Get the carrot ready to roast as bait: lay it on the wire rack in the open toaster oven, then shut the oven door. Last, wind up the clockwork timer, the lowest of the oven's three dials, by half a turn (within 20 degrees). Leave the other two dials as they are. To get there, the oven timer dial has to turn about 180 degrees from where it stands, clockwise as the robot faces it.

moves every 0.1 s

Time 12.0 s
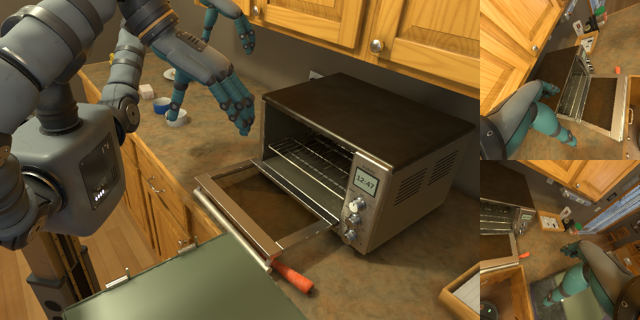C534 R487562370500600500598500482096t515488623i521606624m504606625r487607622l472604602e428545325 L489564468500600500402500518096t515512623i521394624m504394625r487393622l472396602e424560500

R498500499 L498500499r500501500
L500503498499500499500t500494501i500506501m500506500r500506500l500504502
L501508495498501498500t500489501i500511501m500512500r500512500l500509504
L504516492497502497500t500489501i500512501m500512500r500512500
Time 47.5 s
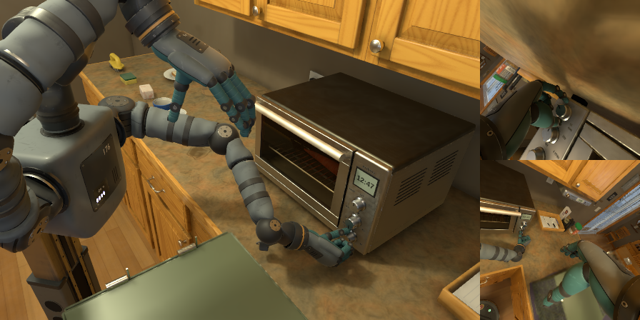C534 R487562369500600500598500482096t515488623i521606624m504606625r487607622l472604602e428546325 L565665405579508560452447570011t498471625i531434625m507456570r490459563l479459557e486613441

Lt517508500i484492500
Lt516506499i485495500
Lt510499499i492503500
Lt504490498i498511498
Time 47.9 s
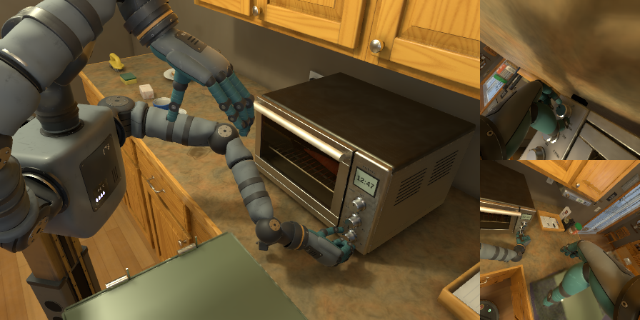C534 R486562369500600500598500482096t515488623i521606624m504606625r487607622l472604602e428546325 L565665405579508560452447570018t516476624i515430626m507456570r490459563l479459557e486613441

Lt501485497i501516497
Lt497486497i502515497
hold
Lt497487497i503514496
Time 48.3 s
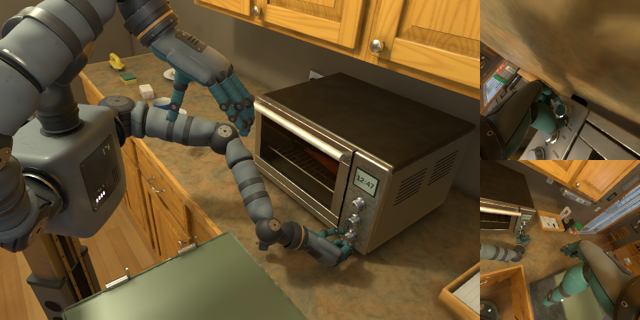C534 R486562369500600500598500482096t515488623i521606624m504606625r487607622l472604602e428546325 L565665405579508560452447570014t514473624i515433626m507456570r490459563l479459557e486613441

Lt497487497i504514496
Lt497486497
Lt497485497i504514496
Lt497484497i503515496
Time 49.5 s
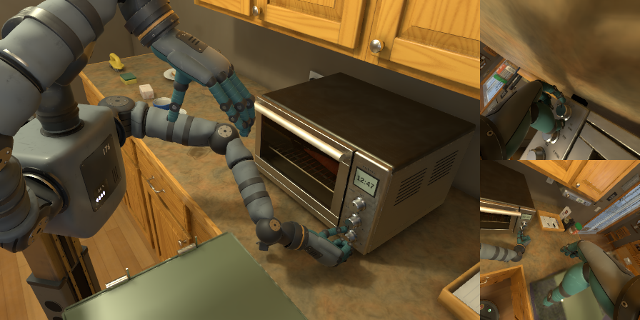C534 R487562369500600500598500482096t515488623i521606624m504606625r487607622l472604602e428546325 L565665405579508560452447570018t506476624i524429626m507456570r490459563l479459557e486613441

Lt513503500i489497500
Lt509499499i493501499
Lt504492499i497508499
Lt501486498i501514498
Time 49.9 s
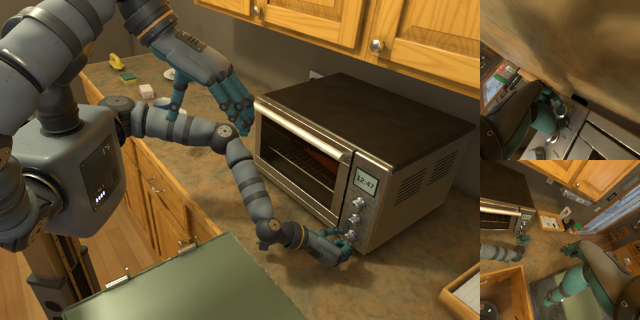C534 R486562369500600500598500482096t515488623i521606624m504606625r487607622l472604602e428546325 L565665405579508560452447570015t517474624i515431625m507456570r490459563l479459557e486613441

Lt500485497i502515497
Lt497487497
hold
hold
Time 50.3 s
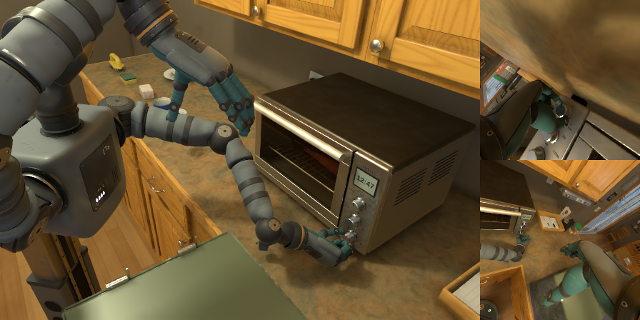C534 R486562369500600500598500482096t515488623i521606624m504606625r487607622l472604602e428546325 L565665405579508560452447570013t515473624i515432626m507456570r490459563l479459557e486613441

Lt498487497
Lt498487497i503514496
Lt498487497
Lt498487497
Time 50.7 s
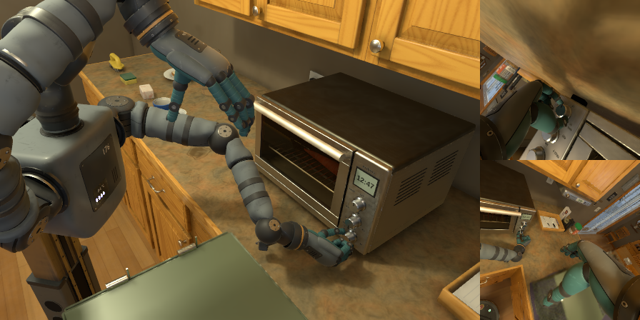C534 R486562369500600500598500482096t515488623i521606624m504606625r487607622l472604602e428546325 L565665405579508560452447570013t513473624i517433626m507456570r490459563l479459557e486613441

Li502514496
hold
Lt499502500i500498500
Lt499505500i500495500
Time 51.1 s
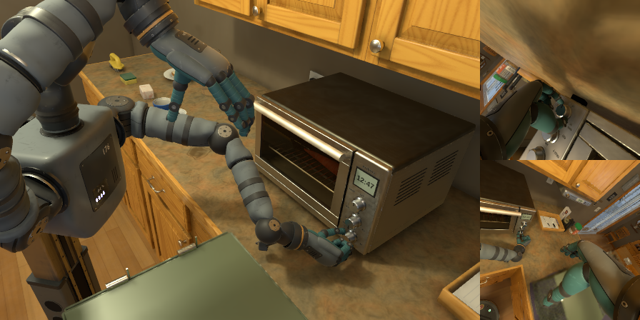C534 R486562369500600500598500482096t515488623i521606624m504606625r487607622l472604602e428546325 L565665405579508560452447570015t512474624i518431626m507456570r490459563l479459557e486613441

Lt500505500
Lt502503500i499497500
Lt504501500i497499500
Lt505501500i496500500
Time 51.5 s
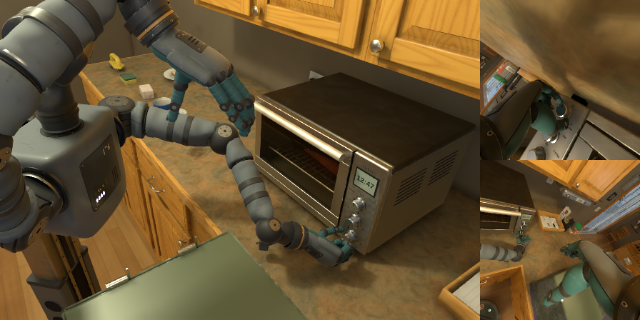C534 R486562369500600500598500482096t515488623i521606624m504606625r487607622l472604602e428546325 L565665405579508560452447570021t514477624i516428626m507456570r490459563l479459557e486613441

Lt504499500i497501500
Lt502495499i499505499
Lt501488498i501512498
Lt500484497i502516497
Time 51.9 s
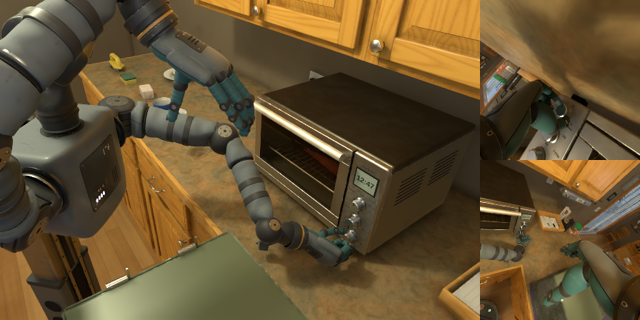C534 R486562369500600500598500482096t515488623i521606624m504606625r487607622l472604602e428546325 L565665405579508560452447570014t517473624i515432625m507456570r490459563l479459557e486613441

Lt497487497i502514497
hold
hold
hold
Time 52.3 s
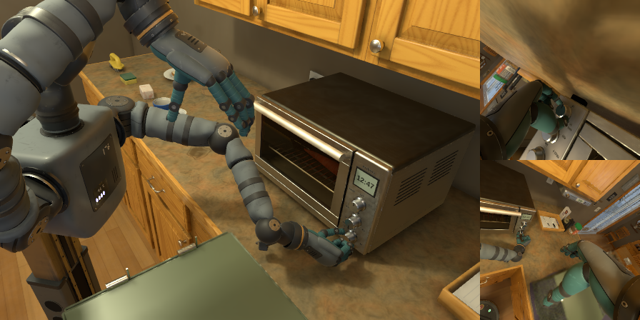C534 R486562369500600500598500482096t515488623i521606624m504606625r487607622l472604602e428546325 L565665405579508560452447570013t515473624i515432625m507456570r490459563l479459557e486613441

hold
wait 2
Lt498488497
hold
Lt502488497i502512497
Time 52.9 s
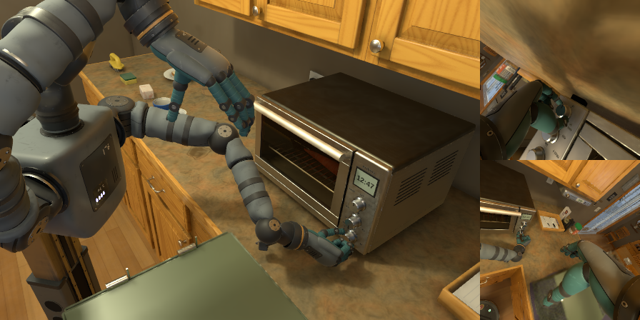C534 R486562369500600500598500482096t515488623i521606624m504606625r487607622l472604602e428546325 L565665405579508560452447570013t514473624i515432625m507456570r490459563l479459557e486613441

Lt502496499i501505499
Lt501504500i500497500
Lt500505500i499495500
hold
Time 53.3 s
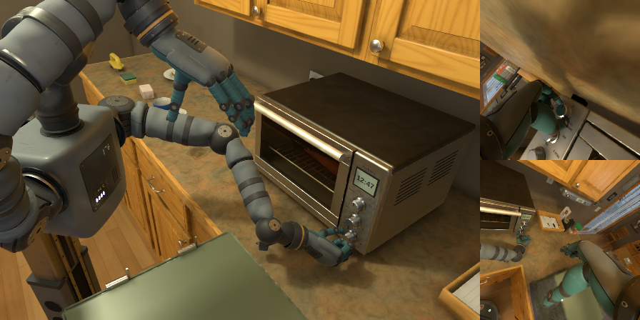C534 R486562369500600500598500482096t515488623i521606624m504606625r487607622l472604602e428546325 L565665405579507560452447570018t515476624i515430625m507456570r490459563l479459557e486613441

Li500498500
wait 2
Lm500500501
Lm500501504r500500502l500501501
Ll500500502
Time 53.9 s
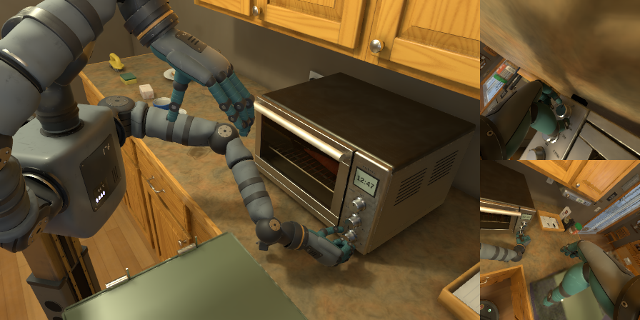C534 R486562369500600500598500482096t515488623i521606624m504606625r487607622l472604602e428546325 L565665405579508560452447570021t515478624i515428625m507456573r490459564l479460557e486613441

Lt500504500i500497500r500500502l500500502
Lt500509500i500492500r500500502l500501501
L498499501499500499500t500514500i500487500
Lt500514500i500486500r500501501l500501501
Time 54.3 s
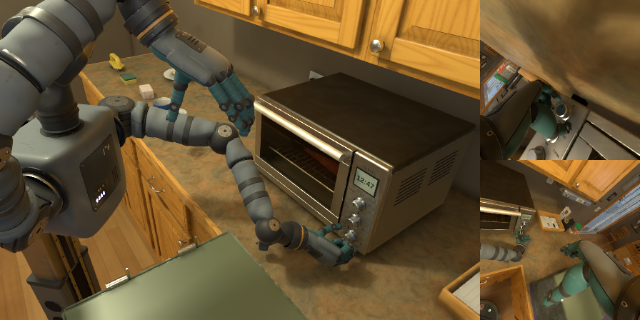C534 R486562369500600500598500482096t515488623i521606624m504606625r487607622l472604602e428546325 L565665405580507560451448571037t515489624i515417626m507457574r490459566l478461559e486613442

L498499500500500500500i500491500
L497499499
L494498497
L489497494
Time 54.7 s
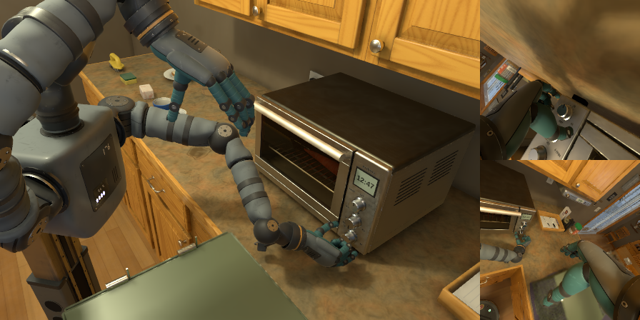C534 R486562369500600500598500482096t515488623i521606624m504606625r487607622l472604602e428546325 L563665404580507560452448570047t515495624i515411626m507457574r490460566l478461560e486613441

L485495491
L480492489
L476490487
L475489486e500493492
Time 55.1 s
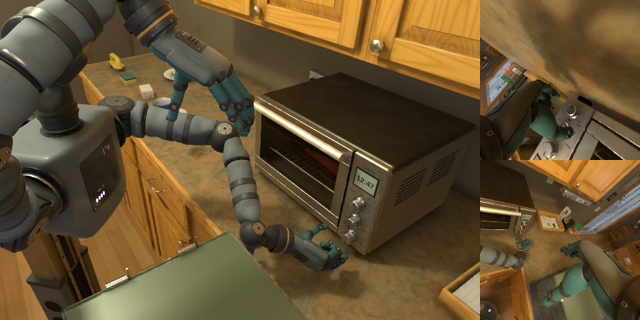C534 R486562369500600500598500482096t515488623i521606624m504606625r487607622l472604602e428546325 L556662399580508560452448571047t515496624i515411626m507457574r490460566l478461560e487612441

L477490487
L482493490
L488495494
hold
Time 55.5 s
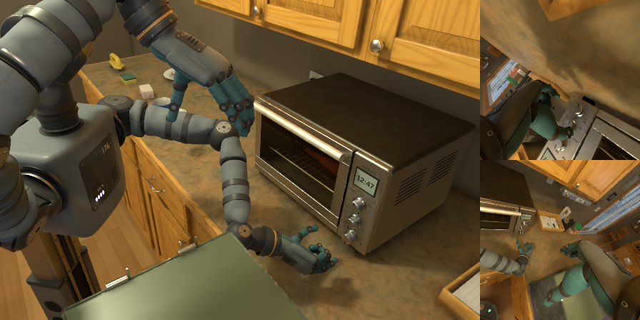C534 R486562369500600500598500482096t515488623i521606624m504606625r487607622l472604602e428545325 L548659394580508560452448571047t515496624i515411626m507457574r490460566l478461560e487609438

L498498500
L499499501
hold
hold
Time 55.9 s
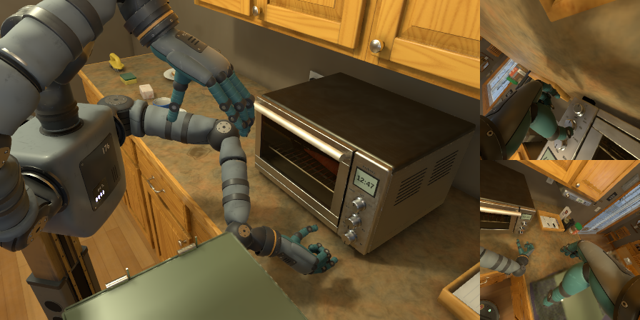C534 R486562369500600500598500482096t515488623i521606624m504606625r487607622l472604602e428545325 L548659394580507560452448570047t515496624i515411626m507457574r490460566l478461560e487609438

hold
hold
hold
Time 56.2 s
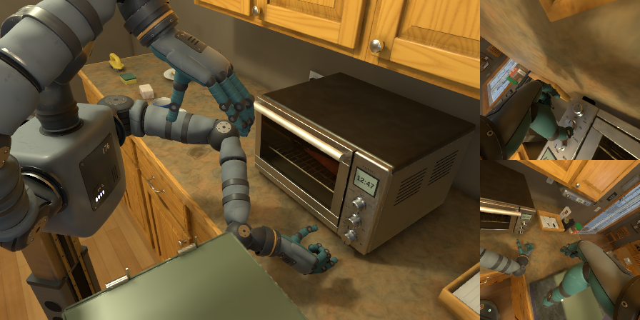C534 R486562369500600500598500482096t515488623i521606624m504606625r487607622l472604602e428545325 L548659394580507560452448570047t515496624i515411626m507457574r490460566l478461560e487609438

hold
hold
hold
hold
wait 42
done
